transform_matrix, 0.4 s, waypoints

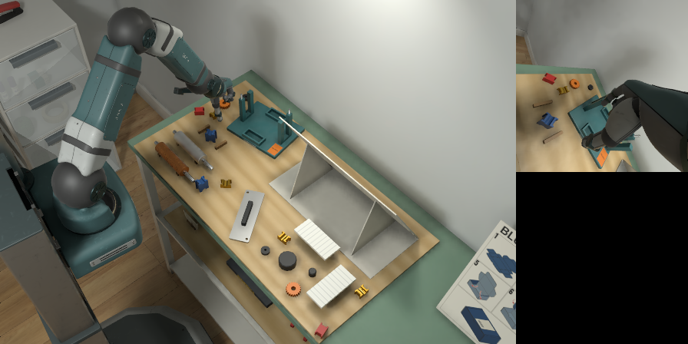R 562 250 156, 7 -10 -99, 82 58 0, 48, tips 15 4 124, 15 90 125, 6 44 74. Base. Camera -35 -896 1467, 32 53 -78, 84 -55 -2
matrix: -0.573 0.816 0.074 0.562 0.810 0.578 -0.104 0.250 -0.127 0.000 -0.992 0.156; gripper: 0.048; thumb: 0.015 0.004 0.124; index: 0.015 0.090 0.125; middle: 0.006 0.044 0.074
base: 0.000 0.000 0.000

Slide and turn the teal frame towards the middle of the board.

matrix: -0.443 0.895 0.048 0.629 0.890 0.446 -0.092 0.207 -0.104 0.002 -0.995 0.176; index: 0.016 0.090 0.125
